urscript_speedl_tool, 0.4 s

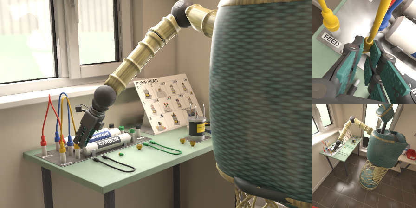R -321 453 1533, -50 84 22, 42 1 91, 13. Base. Camera 1316, 0 19 98, 100 2 0

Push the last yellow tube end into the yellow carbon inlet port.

speedl(in_tool([0.000, -0.002, -0.001, 0.00, 0.01, 0.01]), a=5)
rq_move(195)
set_base([0.000, 0.000, -0.002])
